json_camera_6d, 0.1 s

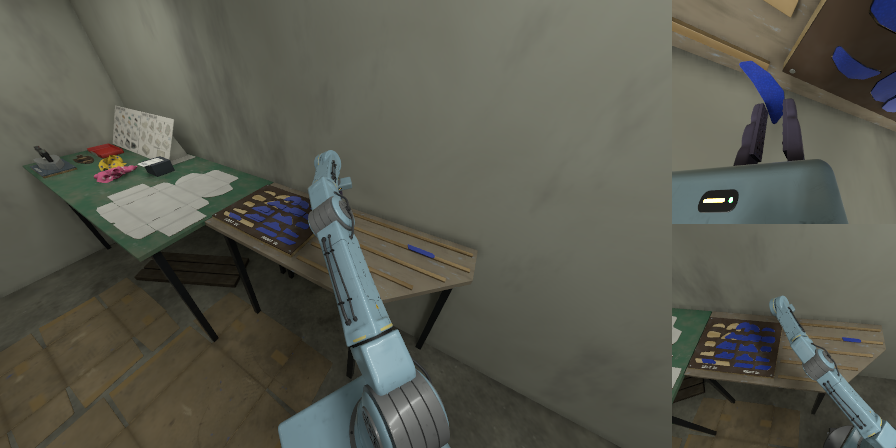R -2 -119 990, 15 54 83, -98 21 4, 19. Head -26 38. Camera 620, 0 -79 -62
{"arm": {"position": [-0.002, -0.119, 0.990], "rotation": [0.149, 0.818, -0.556, -0.978, 0.206, 0.041], "gripper": 0.019}, "head": [-0.456, 0.663]}

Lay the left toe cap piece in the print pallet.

{"arm": {"position": [-0.015, -0.131, 0.988], "rotation": [-0.219, 0.832, -0.510, -0.975, -0.171, 0.140], "gripper": 0.016}, "head": [-0.455, 0.663]}
